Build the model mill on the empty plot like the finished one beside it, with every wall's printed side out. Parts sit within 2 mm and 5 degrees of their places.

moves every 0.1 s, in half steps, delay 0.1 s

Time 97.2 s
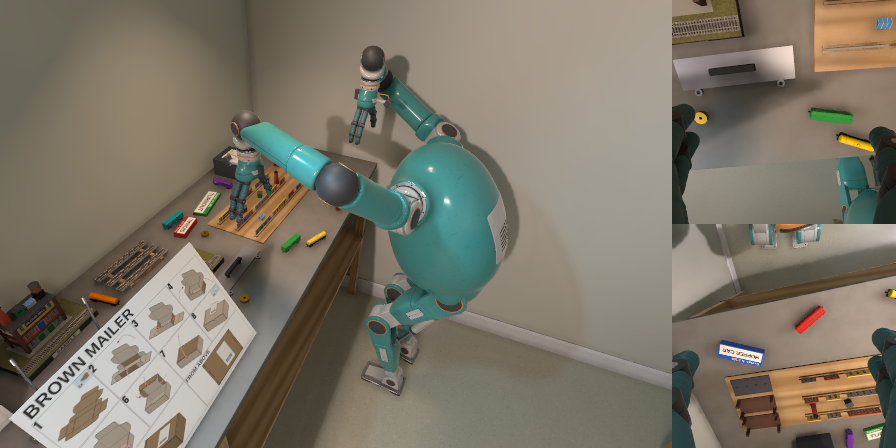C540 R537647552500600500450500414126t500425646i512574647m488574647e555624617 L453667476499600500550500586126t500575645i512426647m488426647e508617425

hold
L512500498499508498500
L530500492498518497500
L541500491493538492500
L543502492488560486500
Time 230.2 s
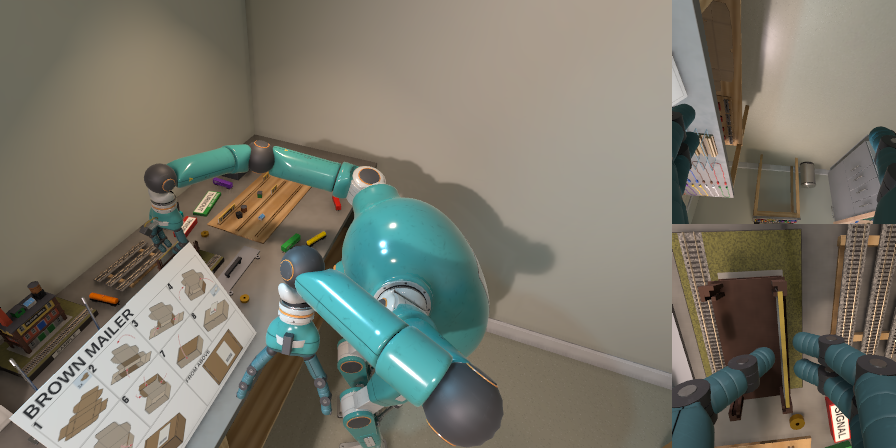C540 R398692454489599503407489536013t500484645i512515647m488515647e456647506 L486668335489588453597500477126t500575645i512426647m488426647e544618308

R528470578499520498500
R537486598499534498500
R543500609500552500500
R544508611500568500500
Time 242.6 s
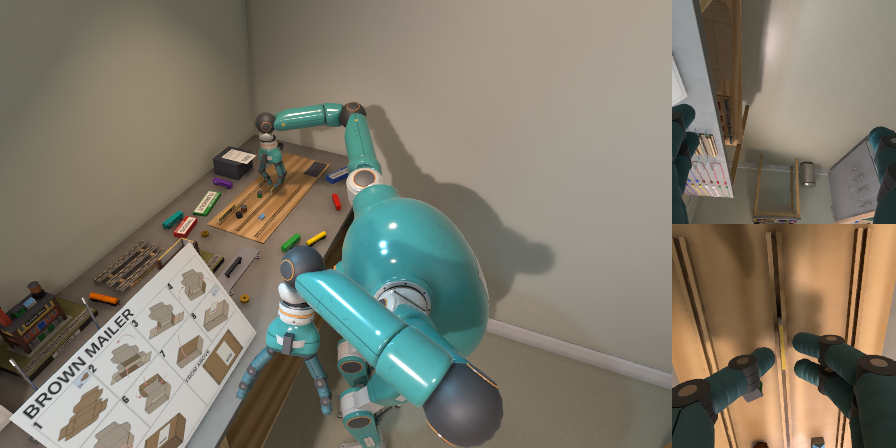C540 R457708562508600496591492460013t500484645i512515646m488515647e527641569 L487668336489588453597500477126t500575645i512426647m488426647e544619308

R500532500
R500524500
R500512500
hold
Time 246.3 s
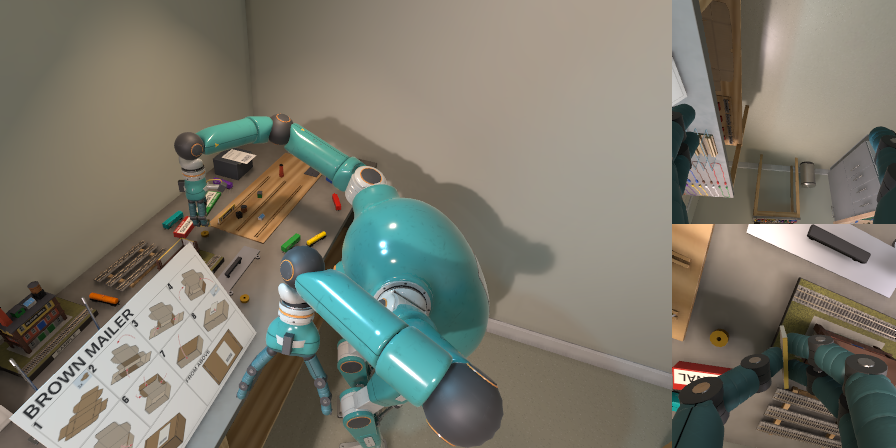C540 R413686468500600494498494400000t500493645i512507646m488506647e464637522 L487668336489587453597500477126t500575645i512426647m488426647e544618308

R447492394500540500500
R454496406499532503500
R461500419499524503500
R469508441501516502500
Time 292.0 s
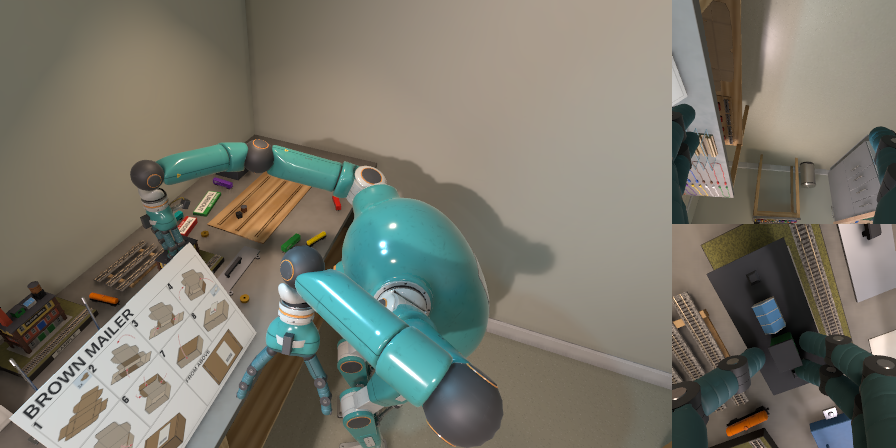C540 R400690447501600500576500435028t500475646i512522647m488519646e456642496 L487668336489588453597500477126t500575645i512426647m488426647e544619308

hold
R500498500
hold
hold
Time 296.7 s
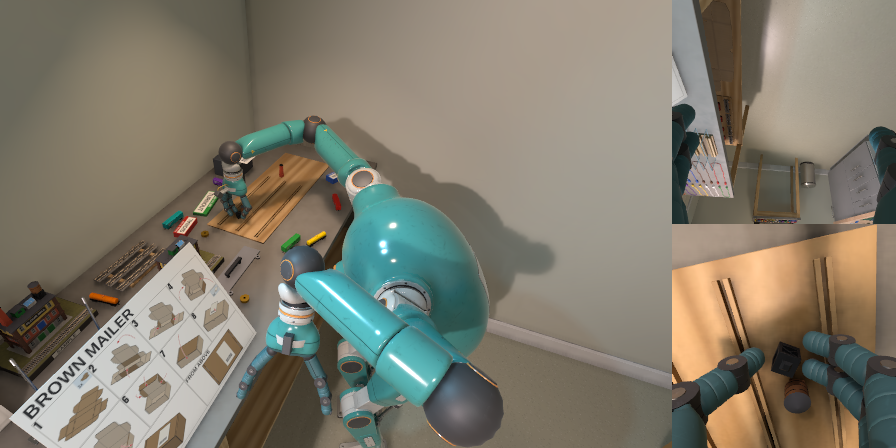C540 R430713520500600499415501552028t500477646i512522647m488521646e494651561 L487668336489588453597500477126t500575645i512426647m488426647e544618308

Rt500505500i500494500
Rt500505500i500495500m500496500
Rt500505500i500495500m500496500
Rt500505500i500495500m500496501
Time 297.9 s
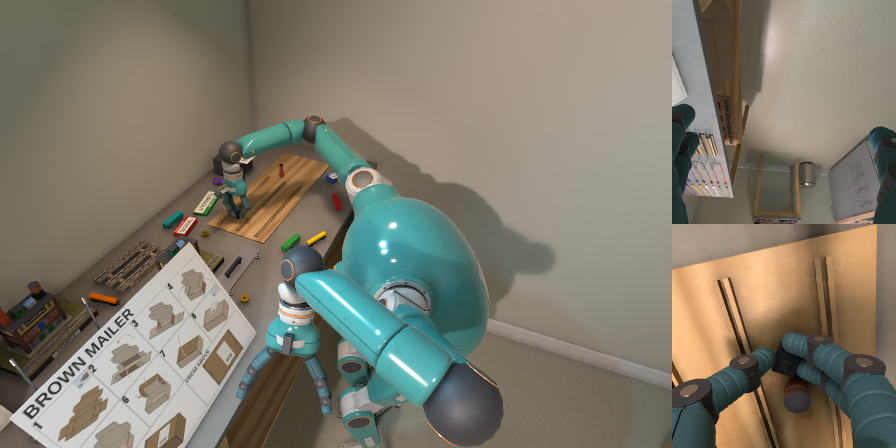C540 R431713520500600499415501552007t500486645i512506646m488515646e494651561 L487668336489588453597500477126t500575645i512426647m488426647e544618308

hold
hold
Rm500491497
Rt500506498
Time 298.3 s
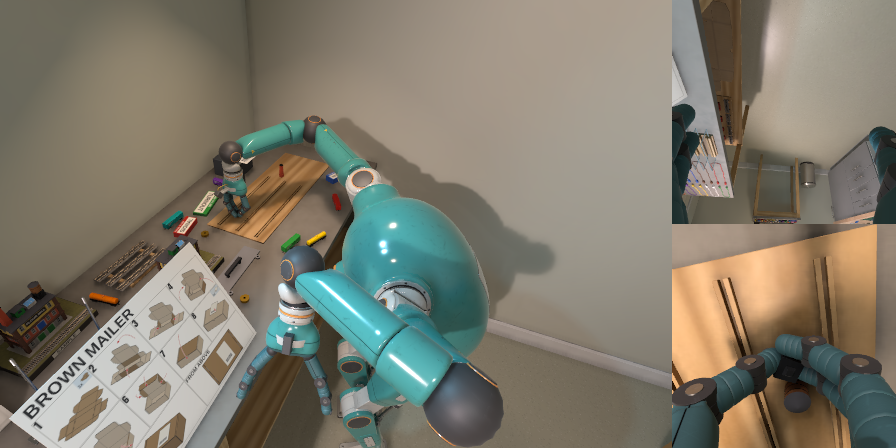C540 R431713520500600499415501552000t500491644i512502644m488513646e494651561 L487668336489588453597500477126t500575645i512426647m488426647e544618308

Ri500497499m500491497
R500498500t500505498i500498499m500493498
R500484500t500504499i500499500m500495499
R499468498t500502500i500501501m500496499
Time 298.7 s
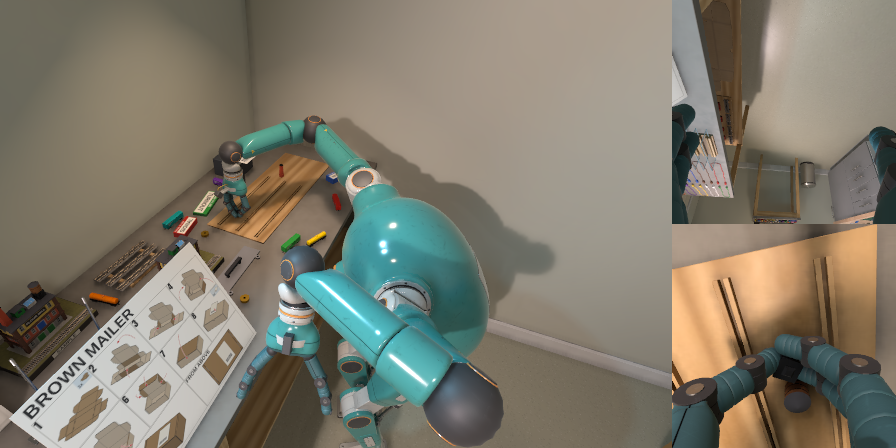C540 R431713520500600499415501552000t500490644i512502644m488513646e494651561 L487668336489588453597500477126t500575645i512426647m488426647e544618308

R497454495t500501500e497484495
R493446488500504500500m500497499e492478491
R487450473500516500500t500501499i500501500e477488483
R481460458500530500500e467494477
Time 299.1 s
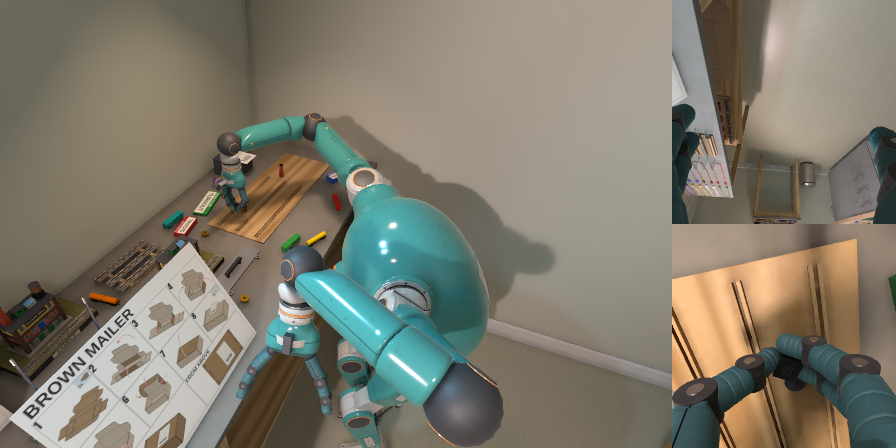C540 R430703518500600499416500555002t500489645i512503645m488514647e492647559 L487668336489588453597500477126t500575645i512426647m488426647e544618308

R478468448501548502500t500501500
R477472447503564501500t500501500m500498499
R474476446503576501500i500501500
R474476446503586501500t500501500i500501501
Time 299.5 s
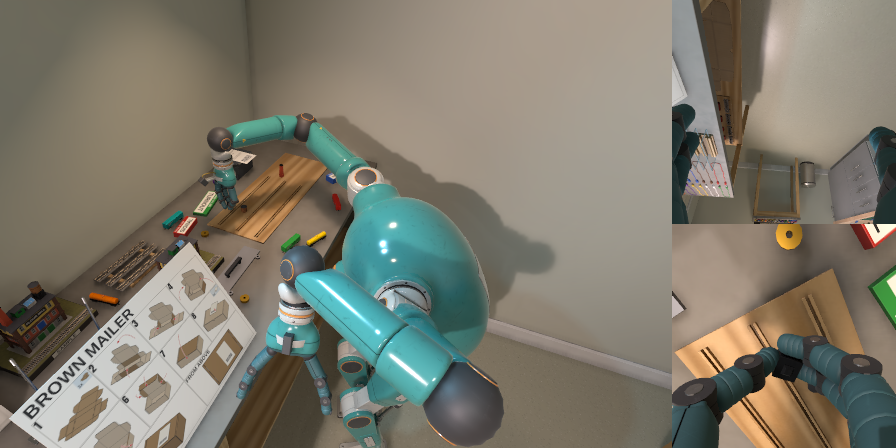C540 R425696507500600500444499583003t500489645i512503645m488513646e483647552 L487668336489588453597500477126t500575645i512426647m488426647e544618308

R477476447503590501500
R476476445503590501500
R476476445504590500500e459482447
R474476446503590498500
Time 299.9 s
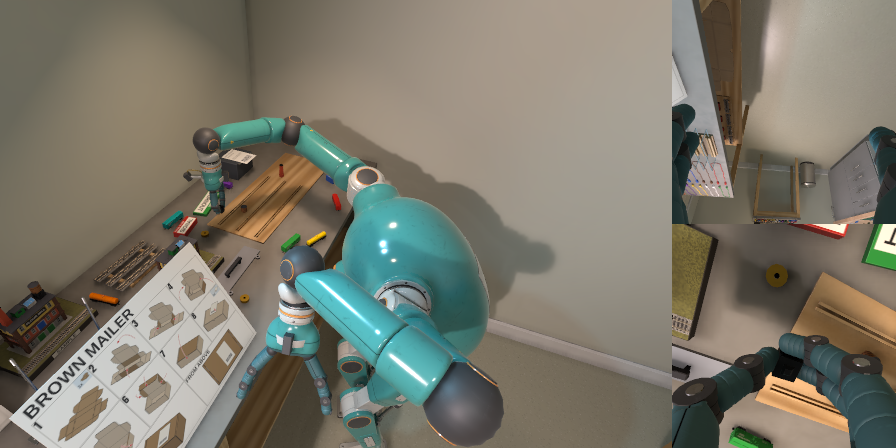C540 R419690495501600503507497600004t500488646i512505646m488513646e473644541 L487668336489588453597500477126t500575645i512426647m488426647e544618308

R475476447502590499500
R474478446502592499500
R476478445502592499500
R476478445501590497500
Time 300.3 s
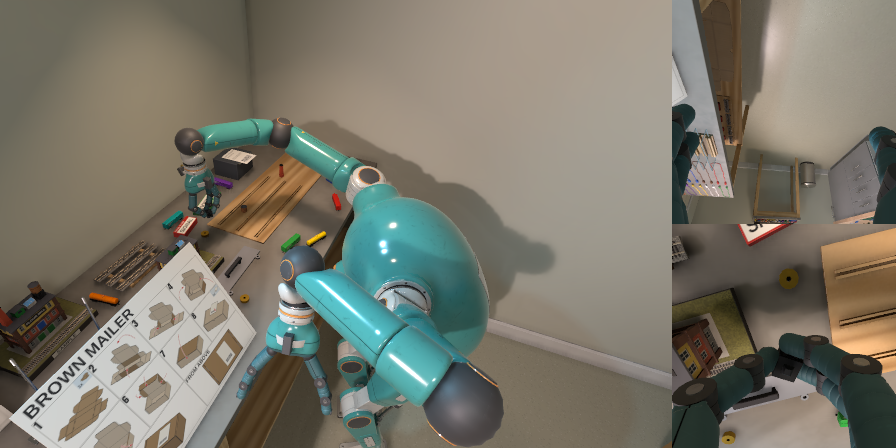C540 R414685483505600503568495573004t500488646i512505646m488513646e466642529 L487668336489588453597500477126t500575645i512426647m488426647e544618308

R474482446501584497500
R473486444499576498500
R475496443499560498500
R476504445500544500500
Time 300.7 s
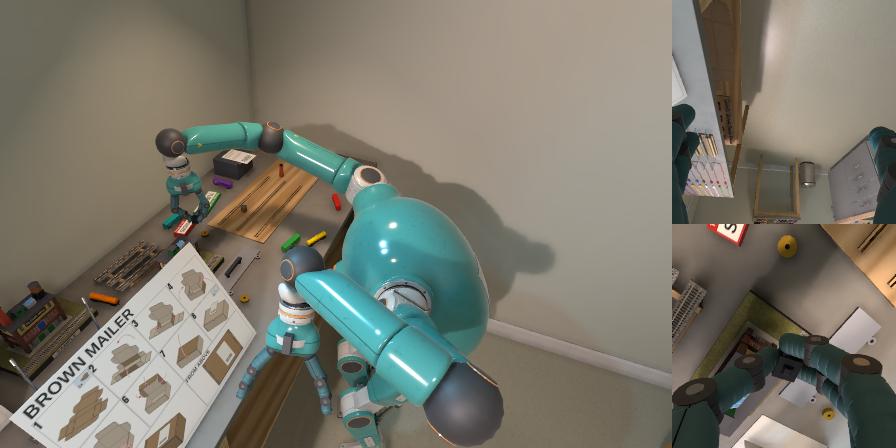C540 R409682471508600499597492521004t500488646i512505646m488513646e461640516 L487668336489588453597500477126t500575645i512426647m488426647e544618308

R481516458500526500500
R488524475500512500500
R495518491
R499508498
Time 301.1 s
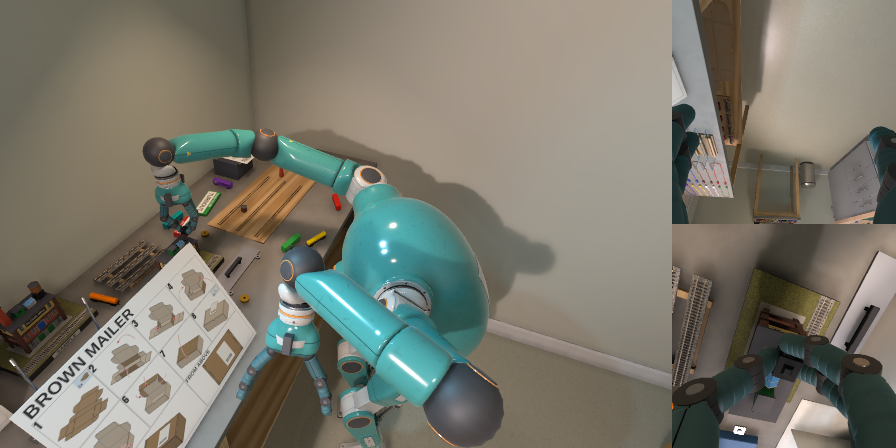C540 R405685463508600498600492504004t500488646i512505646m488513646e458642510 L487668335489588453597500477126t500575645i512426647m488426647e544618308

hold
R500500500
R500500500
R501506497499500503500
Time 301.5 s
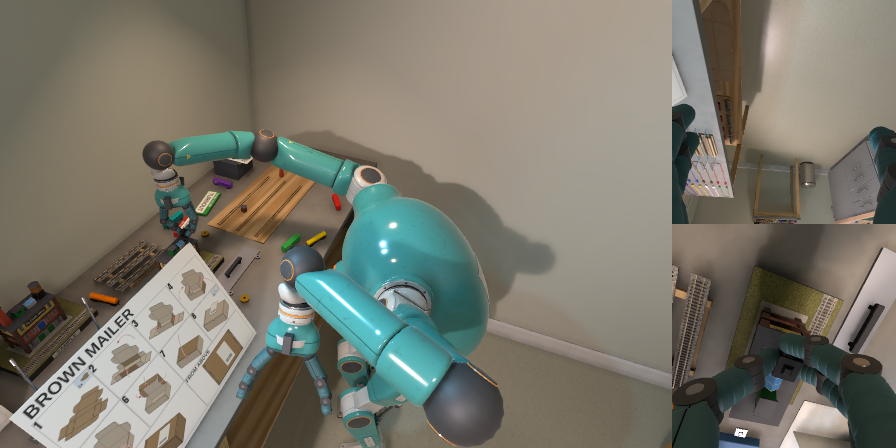C540 R405686463508600498600492504004t500488646i512505646m488513646e458642510 L487668336489588453597500477126t500575645i512426647m488426647e544618308

R503514496
R502520499499502503500e501502511
R500520500
R502512499
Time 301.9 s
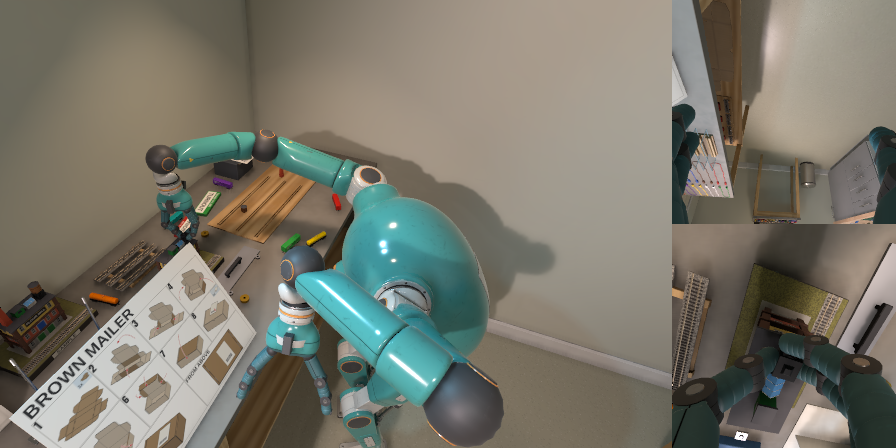C540 R406689462506600497600494504004t500488646i512505646m488513646e459643512 L487668336489588453597500477126t500575645i512426647m488426647e544618308

R502506499498500501500
R502502499
hold
hold
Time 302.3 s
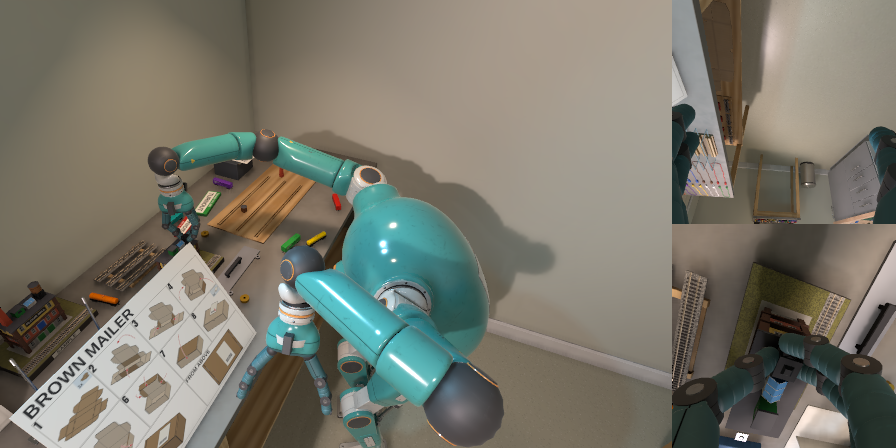C540 R406690462505600497600495504003t500488646i512505646m488513646e459643513 L487668336489588453597500477126t500575645i512426647m488426647e544618308

hold
Rm500499500
Rt500501500
Rt500499500i500501500m500501500
Rt500497500i500503500m500502500
Rt500496500i500504500m500503500
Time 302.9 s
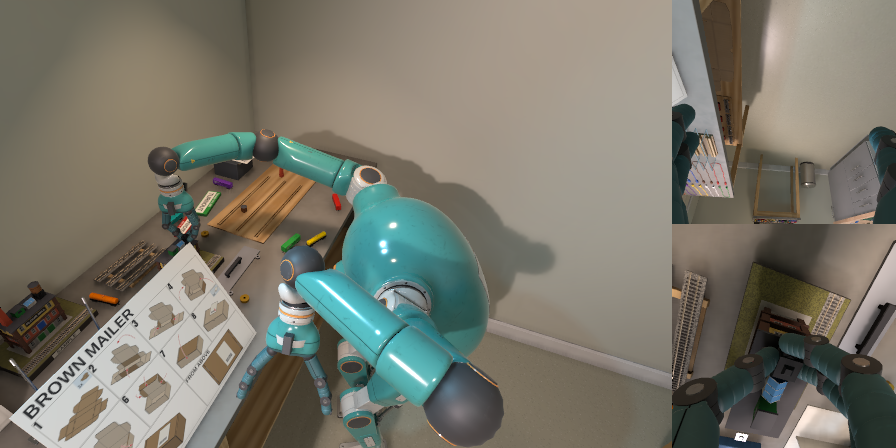C540 R406690462505600497600495504005t500488645i512505646m488515647e459643513 L487668336489588453597500477126t500575645i512426647m488426647e544618308

hold
Rm500501500
Rt500497501m500498500
Rt500494501i500505500m500500499
R500500500502500503500t500493501i500508500m500501500
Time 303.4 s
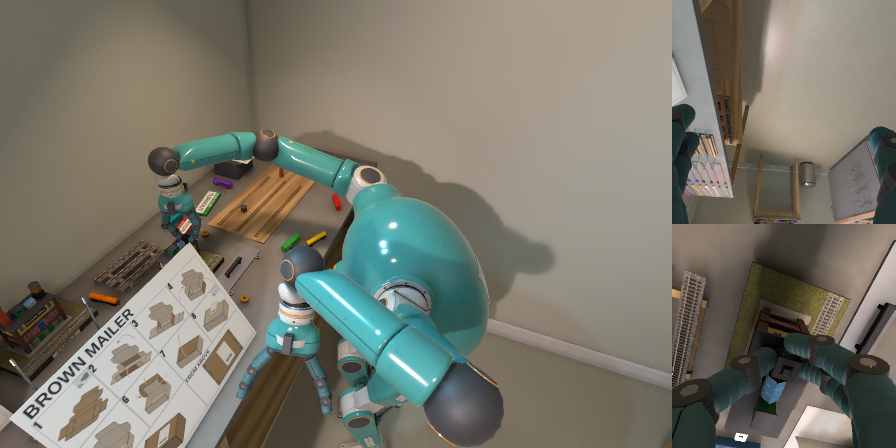C540 R406690462506600497600495504009t500486645i512509646m488516647e459643513 L487668336489588453597500477126t500575645i512426647m488426647e544618308

R500500500504500507500i500508500
R500500500504500507500t500491500i500509500m500504500
R500500500503500505500m500504500
R500498500502500503500
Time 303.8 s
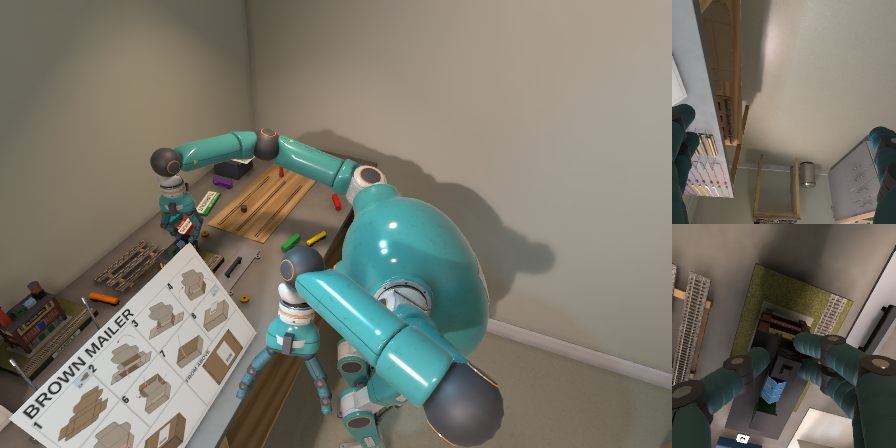C540 R406690462501600499600499504023t500477646i512518646m488518646e459642514 L487668336489588453597500477126t500575645i512426647m488426647e544618308

Rt500501500
Rt500503500
Rt500504500
hold
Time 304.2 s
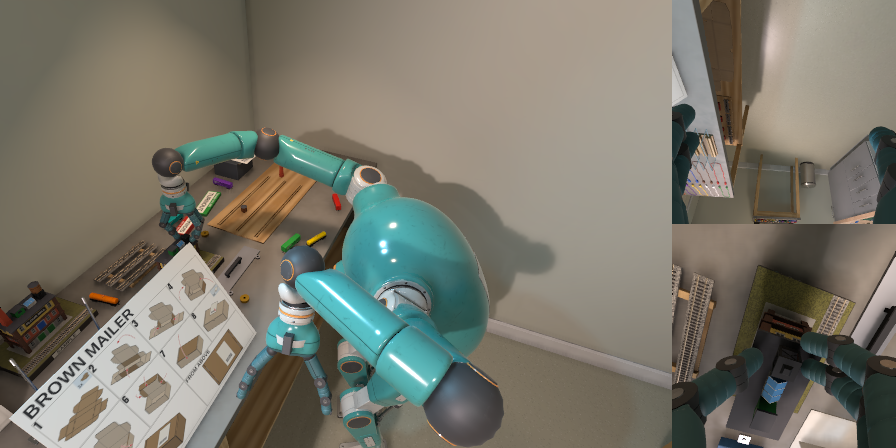C540 R406690462500600500600500504027t500477645i512521646m488520646e459642514 L487668336489588453597500477126t500575645i512426647m488426647e544618308

hold
R500484500
R502468503500502500500i500501500
R511462524500504500500t500502500i500499500m500499500
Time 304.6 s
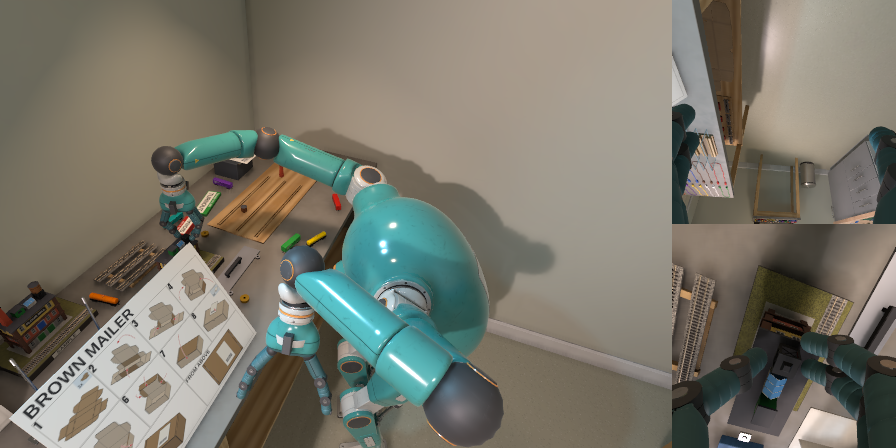C540 R406686462500600500600500503025t500479645i512521646m488520646e460641514 L486668336489588453597500477126t500575645i512426647m488426647e544618308

R522466552500508500500t500501500
R536482581500514500500t500502500
R546500603500522500500t500501500m500499500
R551510611500532500500t500502500m500499500
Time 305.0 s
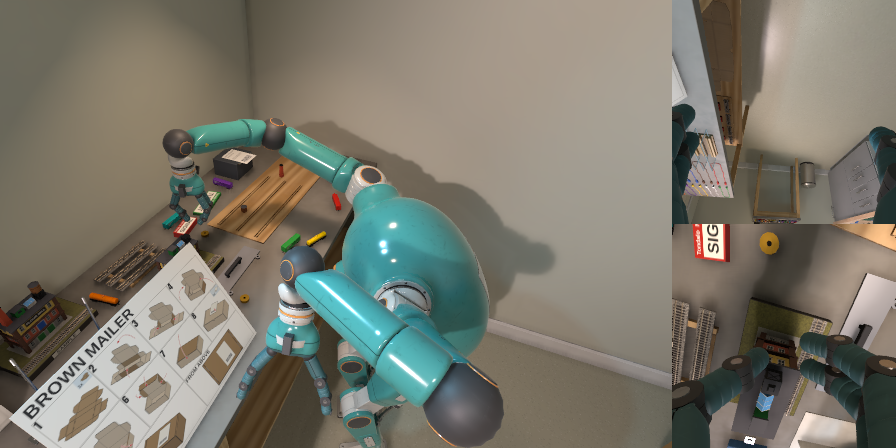C540 R413682478500600500600500492022t500480645i512520646m488520646e467639530 L486668336489588453597500477126t500575645i512426647m488426647e544618308

R552514613500538500500t500499500
R552514613499544498500t500499500
R552514613499548498500e578498578
R552514613500550500500e583498570
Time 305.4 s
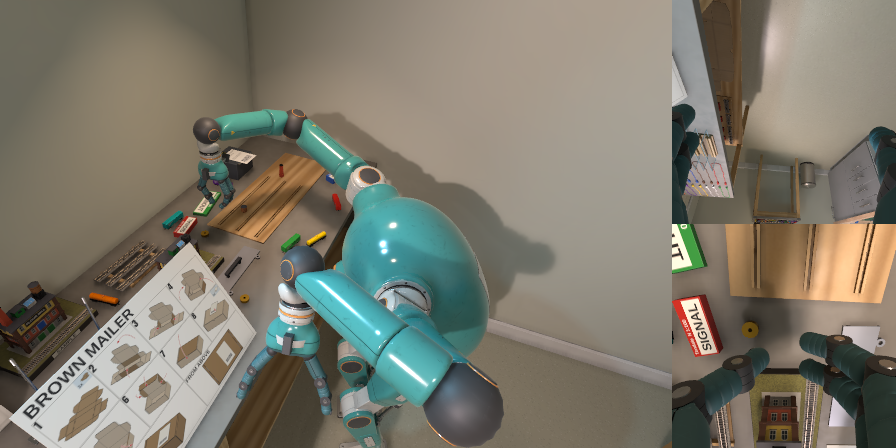C540 R424685503499600499592500461022t500480645i512520646m488519646e483639550 L486668336489588453597500477126t500575645i512426647m488426647e544618308

R552514613500552500500e583502561
R549514612501550497500e585502553
R550516614501550497500
R551514611500550500500
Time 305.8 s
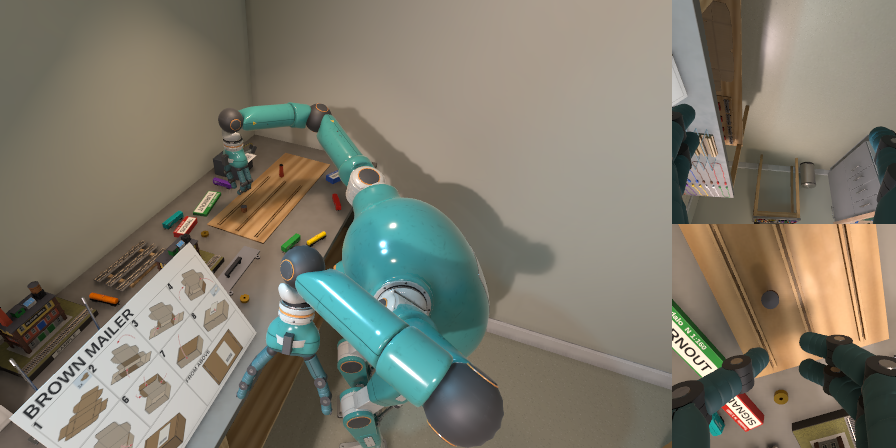C540 R435688528500600499570500429022t500480645i512520646m488519646e502640562 L487668336489588453597500477126t500575645i512426647m488426647e544618308

R551514611500550500500
R552514613500550500500
R551514611500550500500
R552514613502550499500
